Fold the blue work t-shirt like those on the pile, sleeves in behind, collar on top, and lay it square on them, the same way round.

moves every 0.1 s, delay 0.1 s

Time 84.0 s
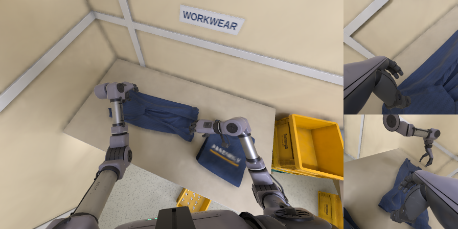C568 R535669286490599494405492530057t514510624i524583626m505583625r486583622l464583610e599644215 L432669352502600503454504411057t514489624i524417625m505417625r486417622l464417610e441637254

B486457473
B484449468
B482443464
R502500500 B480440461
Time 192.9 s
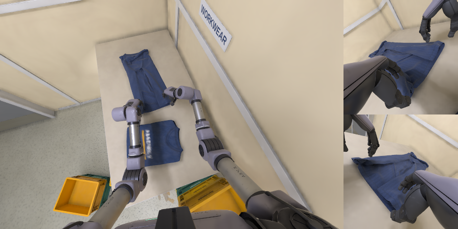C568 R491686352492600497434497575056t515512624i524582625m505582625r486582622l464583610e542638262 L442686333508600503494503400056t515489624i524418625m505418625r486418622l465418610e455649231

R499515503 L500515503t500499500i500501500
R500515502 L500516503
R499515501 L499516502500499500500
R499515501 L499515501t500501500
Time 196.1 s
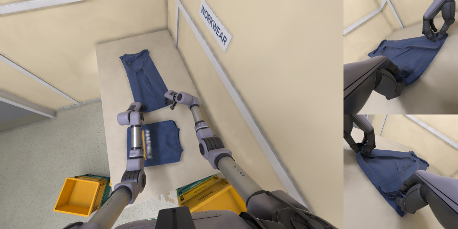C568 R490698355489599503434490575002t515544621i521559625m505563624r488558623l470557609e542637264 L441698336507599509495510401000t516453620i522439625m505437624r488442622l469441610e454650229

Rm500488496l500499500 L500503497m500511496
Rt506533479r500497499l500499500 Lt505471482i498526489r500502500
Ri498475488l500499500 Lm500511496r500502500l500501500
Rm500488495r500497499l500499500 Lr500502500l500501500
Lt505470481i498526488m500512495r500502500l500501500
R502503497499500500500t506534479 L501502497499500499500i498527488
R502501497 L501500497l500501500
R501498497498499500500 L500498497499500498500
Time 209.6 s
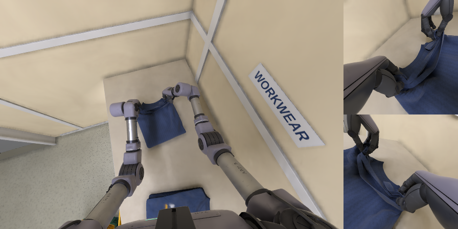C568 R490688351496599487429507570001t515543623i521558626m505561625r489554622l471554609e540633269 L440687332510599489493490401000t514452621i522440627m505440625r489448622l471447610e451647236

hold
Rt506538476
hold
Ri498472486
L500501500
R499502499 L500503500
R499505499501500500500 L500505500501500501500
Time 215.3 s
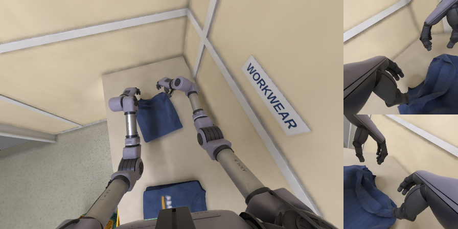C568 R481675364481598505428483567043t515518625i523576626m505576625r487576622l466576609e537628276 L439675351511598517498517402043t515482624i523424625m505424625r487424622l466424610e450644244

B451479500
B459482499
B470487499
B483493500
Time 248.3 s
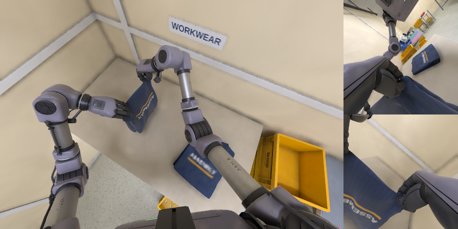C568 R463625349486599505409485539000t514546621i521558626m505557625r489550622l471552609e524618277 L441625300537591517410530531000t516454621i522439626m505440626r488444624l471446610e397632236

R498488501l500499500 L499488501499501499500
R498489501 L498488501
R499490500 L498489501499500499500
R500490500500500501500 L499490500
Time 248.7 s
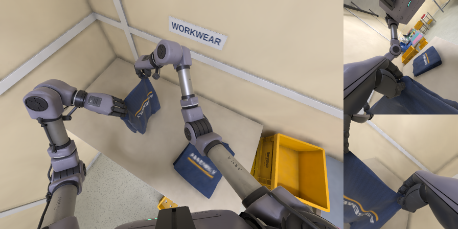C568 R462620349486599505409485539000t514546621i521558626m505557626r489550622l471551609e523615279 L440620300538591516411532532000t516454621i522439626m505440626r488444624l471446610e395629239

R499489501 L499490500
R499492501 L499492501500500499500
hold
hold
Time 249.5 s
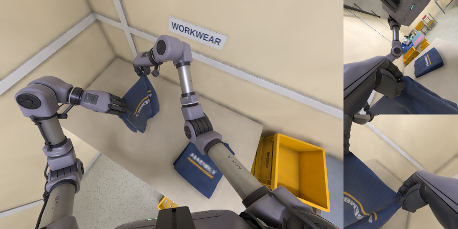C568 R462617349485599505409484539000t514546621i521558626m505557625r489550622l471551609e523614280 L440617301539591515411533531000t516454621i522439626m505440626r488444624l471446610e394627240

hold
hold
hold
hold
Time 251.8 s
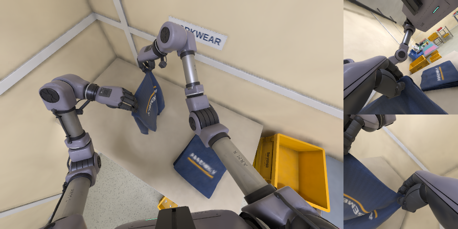C568 R469615355494600506403493524000t514546621i521557626m505557625r489550622l471551609e528605287 L456615302553585495417553517000t516454621i522439626m505440626r488444624l471447610e410633247

R506497504501496498500 L514498503496497496500l500501500
R506497504501496500500 L514498502499497496500r501511495
R506498504501495500500 L514498502500497497500
R506498504502495500500 L514497502499497497500
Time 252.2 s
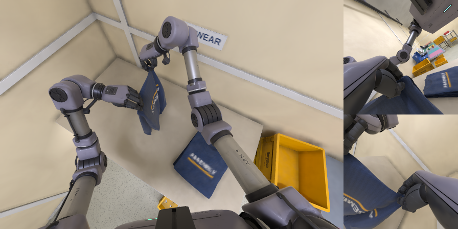C568 R471614356496600507402495519000t513546621i521557626m505557625r489550622l471551609e529603288 L461614303557582493419558512000t516454621i522439627m505440626r489445623l471447610e413635247

R507497504502495500500 L515497502500497497500
R507498504501496500500 L514498503500496497500
R506498504501496500500 L514498503499496496500
R506497504502495500500 L514498503500497496500
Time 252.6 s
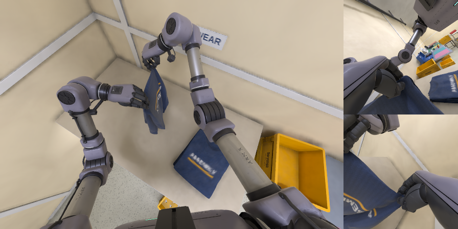C568 R474613358495599509401494511000t513546621i521557626m505557625r489550622l471551609e531601290 L468613305561579496421561507000t516454621i522438627m505440626r489446623l471447610e419637247

R506497504502495500500 L514498502500497497500
R506498504502496499500 L514498503500496497500
R506498503501496499500 L515498503500496497500
R506497503501495500500 L515498502499497497500
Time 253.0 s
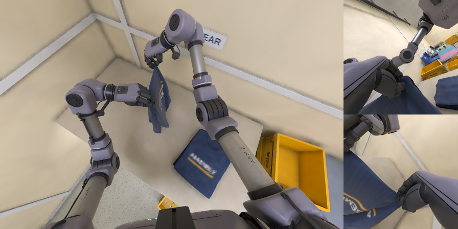C568 R477612360495599511400495504000t514546621i521557626m505557625r489550622l471551609e533598292 L474612306565576498424565503000t516454621i522438627m505440626r489446623l471447610e426640246

R507497503502495500500 L514498503500497495500
R506498503502496500500 L513498503502496493500
R506498503501496500500 L513498502502496492500
R507497503501495500500 L514499503502496492500
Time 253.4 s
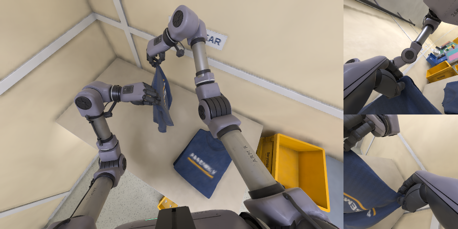C568 R480611361494599513400495497000t514546621i521557626m505557625r489550622l471551609e535596293 L481611307570571502429570500000t516454621i522438627m505440626r489446623l471447610e433642245

R506497504501495500500 L513499503503496492500
R505498503501496500500 L513499502502497492500
R506498503501496500500 L514498503502497492500
R507498503501495500500 L514498504502496492500
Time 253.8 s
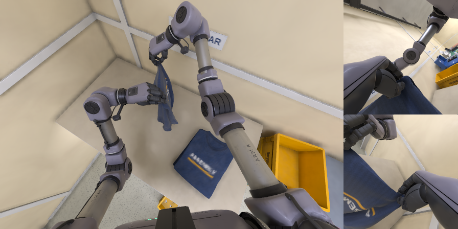C568 R483610362493599514401495489000t514546621i521557626m505557626r489550622l471551609e537593295 L488610309579561509439579498000t516454621i522438627m505440626r489446623l471447610e441645241

R507497503501495500500 L513499503502496492500
R506498502501496501500 L513499503502496492500
R506497502501496501500 L514499503503496492500
R505498502501496500500 L513499503502497492500
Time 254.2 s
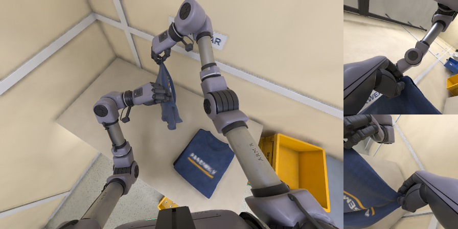C568 R485609363491598515402494482000t514546621i521557626m505557626r489550622l471551609e539590296 L494609311585551515449586498000t516454621i522438627m505440626r489446623l471447610e449647237

R503498502 L508500502501498495500
R501500501501499500500 Li498530486
hold
hold
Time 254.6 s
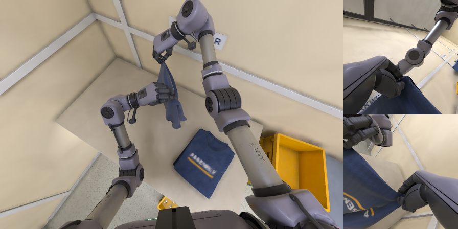C568 R487608364491598516402495479000t514546621i521557626m505557626r489550622l471551609e540589296 L497609311587545518454589498000t516454620i522438627m505440626r489447622l471447610e452647235

hold
hold
hold
hold
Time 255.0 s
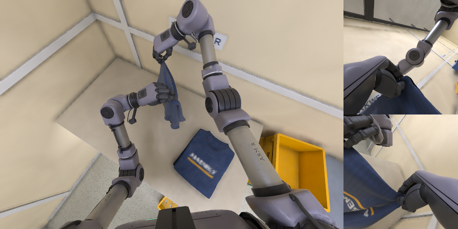C568 R487608364491598516402495479000t514546621i521557626m505557626r489550622l471551609e540589296 L497609311587545518454589498000t516454621i522438627m505440626r489447622l471447610e452647235

L500499500
hold
hold
hold
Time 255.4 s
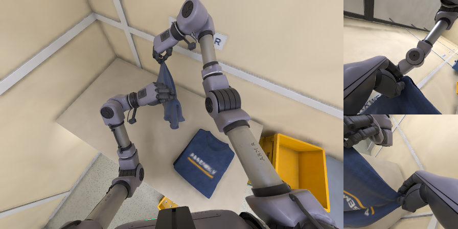C568 R487608364491598516402495479000t514546621i521557626m505557626r489550622l471551609e540589296 L497609311587546518454589498000t516454621i522438627m505440626r489447622l471447610e451647235

hold
hold
hold
hold
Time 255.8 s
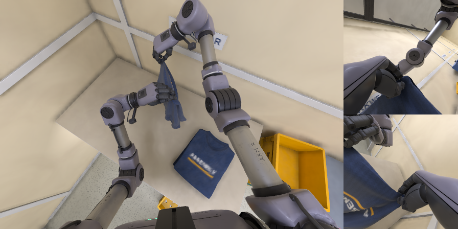C568 R487608364491598516402495479000t514546621i521557626m505557626r489550622l471551609e540589296 L497609311587546518454589498000t516454621i522438627m505440626r489447622l471447610e451647235

hold
hold
hold
hold
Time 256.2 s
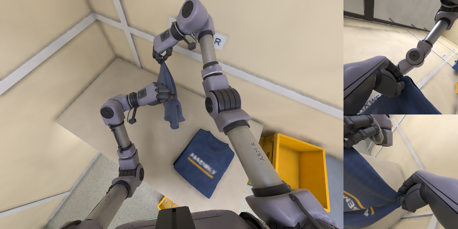C568 R487608364491598516402495479000t514546621i521557626m505557626r489550622l471551609e540589296 L497609311587546518454589498000t516454621i522438627m505440626r489447622l471447610e452647235

hold
hold
hold
hold
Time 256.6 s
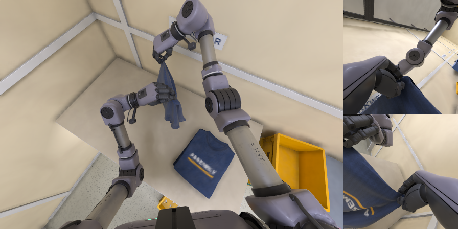C568 R487608364491598516402495479000t514546621i521557626m505557626r489550622l471551609e540589296 L497609311587546518454589498000t516454621i522438627m505440626r489447622l471447610e452647235

hold
hold
hold
hold
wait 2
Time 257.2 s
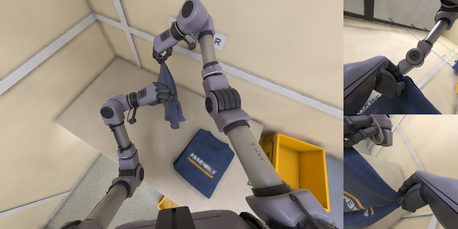C568 R487608364491598516402495479000t514546621i521557626m505557626r489550622l471551609e540589296 L497609311587546518454589498000t516454621i522438627m505440626r489447622l471447610e451647235

hold
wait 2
B500499501
B498496503
B495490506
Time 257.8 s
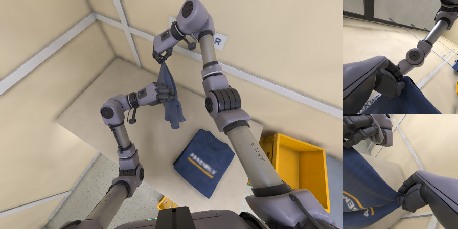C568 R486608364491598516402495479000t514546621i521557626m505557626r489550622l471551609e540589296 L497609311587546518454589498000t516454621i522438627m505440626r489447622l471447610e452647235

B491484510
B488479514
B486474517
B483468520
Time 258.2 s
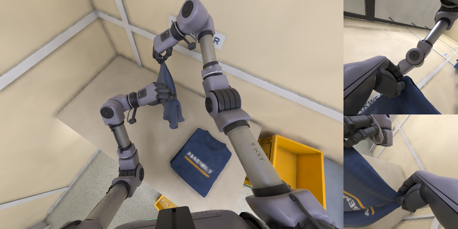C568 R487608364491598516402495479000t514546621i521557626m505557626r489550622l471551609e539589296 L497609311587546518454589498000t516454621i522438627m505440626r489447622l471447610e450647236

B480463523
B478459526
B476455530
B475452532
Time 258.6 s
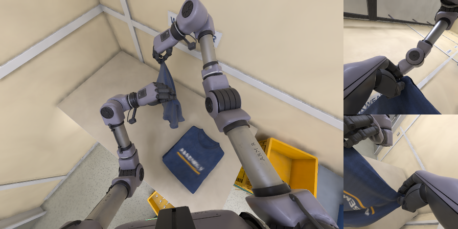C568 R487608364491598516402495479000t514546621i521557626m505557626r489550622l471551609e538589297 L497609311587546518454589498000t516454621i522438627m505440626r489447622l471447610e449647237

B473448534
B471443536
B469440538
B469440539
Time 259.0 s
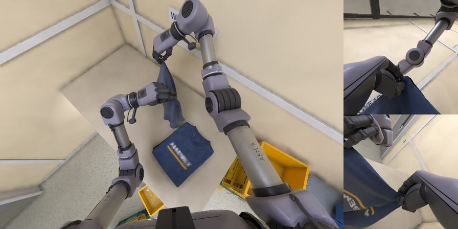C568 R487609364491598516402495479000t514546621i521557626m505557626r489550622l471551609e540589296 L497609311587545518454589498000t516454621i522438627m505440626r489447622l471447610e451647235

B467437541
B468437540
B467436541
B467435542
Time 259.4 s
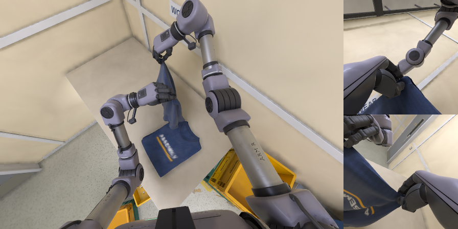C568 R486608364491598516402495479000t514546621i521557626m505557626r489550622l471551609e538589297 L497609311587546518454589498000t515454621i522438627m505440626r489447622l471447610e448647238

B468437540
B468437540
B468439540
B469441538
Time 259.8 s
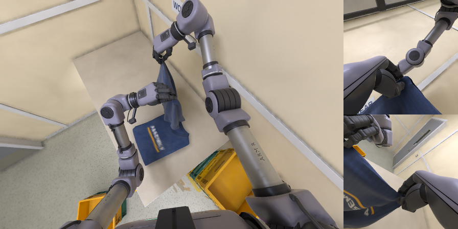C568 R487608364491598516402495479000t514546621i521557626m505557626r489550622l471551609e538589297 L497609311587545518454589498000t515454621i522438627m505440626r489447622l471447610e448647238

B470443537
B472446535
B474450532
B475452531
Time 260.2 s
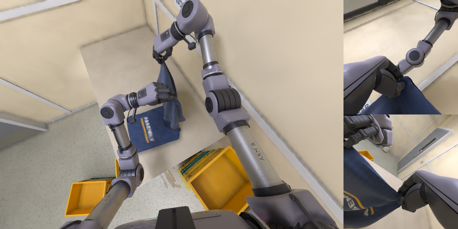C568 R486608364491598516402495479000t514546621i521557626m505557626r489550622l471551609e540589296 L497609311587546518454589498000t515454621i522438627m505440626r489447622l471447610e451647235

B477456528
B479461525
B482466522
Lm500516492 B485472519
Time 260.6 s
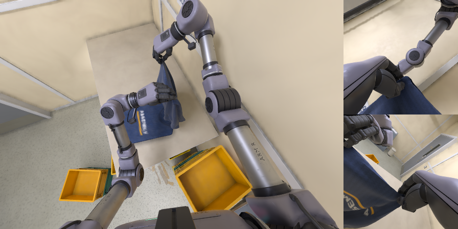C568 R487608364491598516402495479000t514546621i521557626m505557626r489550622l471551609e539589297 L497609311587545518454589498000t515454621i522438627m505440626r489447622l471447610e450647237

B488478515
B490483511
B493488508
B497493504
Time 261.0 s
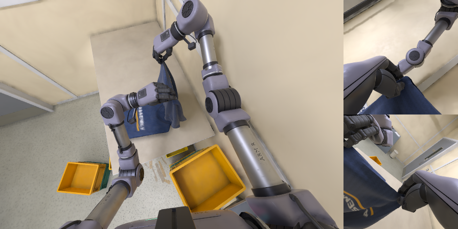C568 R487608364491598516402495479000t514546621i521557626m505557626r489550622l471551609e539589296 L497609311587545518454589498000t515454621i522438627m505440626r489447622l471447610e451647236

hold
hold
hold
hold
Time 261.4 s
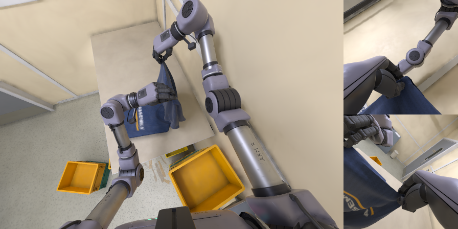C568 R487608364491598516402495479000t514546621i521557626m505557626r489550622l471551609e540589296 L497609311587545518454589498000t515454621i522438627m505440626r489447622l471447610e452647235

hold
hold
hold
hold
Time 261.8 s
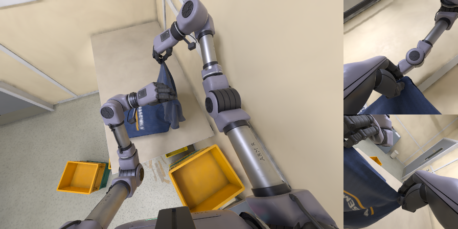C568 R487608364491598516402495479000t514546621i521557626m505557626r489550622l471551609e540589296 L497609311587545518454589498000t515454621i522438627m505440626r489447622l471447610e451647235

hold
hold
hold
hold
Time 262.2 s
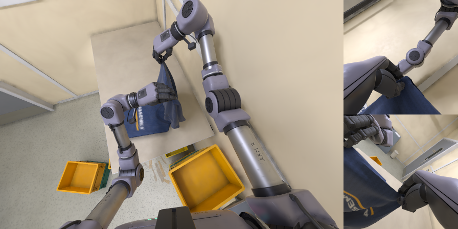C568 R487608364491598516402495479000t514546621i521557626m505557626r489550622l471551609e540589296 L497609311587545518454589498000t515454621i522438627m505440626r489447622l471447610e451647235

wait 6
R505502498499501499500 L502502498500501499500
R510504497497502498500 L504505496501502498500
R511506496496503498500 L505506495501502498500
R510506497497503498500 L505506495501502498500
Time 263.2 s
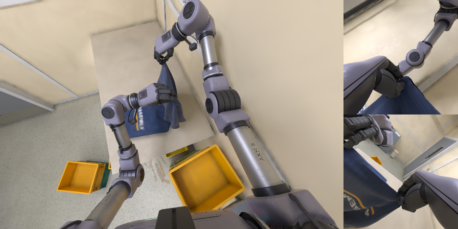C568 R489609363493599514402496481000t514546621i521557626m505557626r489550622l471551609e541591296 L498610311588544517455589499000t515454621i522438627m505440626r489447622l471447610e452648235

R509506497497503497500 L504506496501502498500
R508506498497503497500 L503507497501502498500
R506507499497503498500 L502508498501502497500
R505507500497502498500 L501508499501502498500
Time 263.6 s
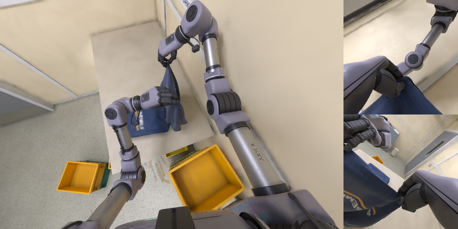C568 R493613362497600509401499486000t514546621i521557626m505557626r489550622l471551609e543594295 L500613309590541514459591502000t515454621i522438627m505440627r489447622l471447610e453649232

R504508500498502498500 L501508500501502500500
R504507501 L500507500500502501500
R503508501500501499500i498475488 L500508500
R502509500500501498500 L500509500500501502500
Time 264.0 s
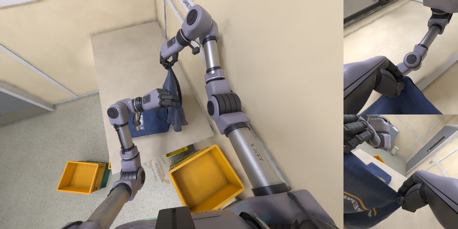C568 R495616361500600507401500489000t514546621i521557626m505557626r489550622l471551609e543595295 L500616308591540512459591504000t515454621i522438627m505440627r489447622l471447610e453649232

R502510500500501498500 L500510500500501502500
R502510501500501499500 L500509500500501502500
R502510501500502499500 L500510500
R501510500 L500509501500501501500
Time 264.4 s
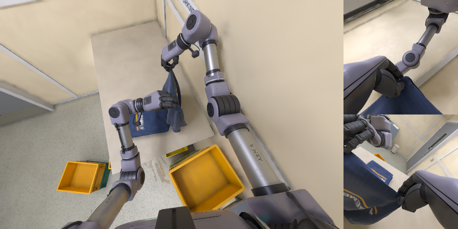C568 R496620362502600507400503491000t514546621i521557626m505557626r489550622l471551609e543598294 L500621308590543511457590505000t515454621i522438627m505440626r489447622l471447610e452649232

L500506500
L500501500500500501500
hold
R500500500
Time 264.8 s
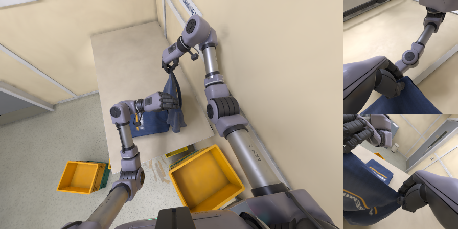C568 R496622362503600507400503492000t514546621i521557626m505557626r489550622l471551609e543598294 L500623308589544510455589505000t515454621i522438627m505440626r489447622l471447610e452649232

L500500500
hold
hold
hold
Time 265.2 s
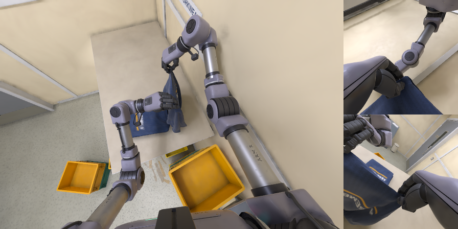C568 R496623362503600507400503492000t514546621i521557626m505557626r489550622l471551609e543599294 L500623308589544510455589505000t515454621i522438627m505440626r489447622l471447610e452649232

hold
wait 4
R499500500
R497503500 L498503500500500502500
R495507499500500501500 L497506499499499503500
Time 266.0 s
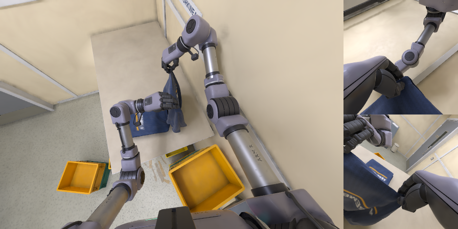C568 R496623362503600507400503492000t514546621i521557626m505557626r489550622l471551609e543599294 L500623308589544510455589505000t515454621i522438627m505440626r489447622l471447610e452649232

R494508499500499502500 L495508499499499504500
R494508499 L495508498500499505500
R493507499500499501500 L495506499500499505500
R493507498500499501500 L494505499499498505500
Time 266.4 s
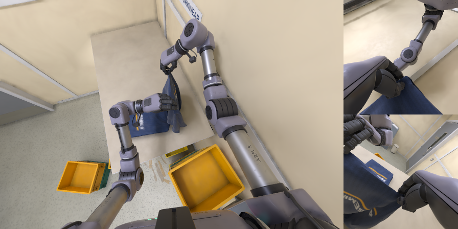C568 R494626361501600507400501491000t514546621i521557626m505557626r489550622l471551609e542600293 L498626308586549511450587504000t515454621i522438627m505440626r489447622l471447610e451649231

R492506498500499501500 L494505498499498504500
R490505498500498501500 L493505498499498504500
R489505498 L492504498499498505500
R488504499500498500500 L492504498498497505500
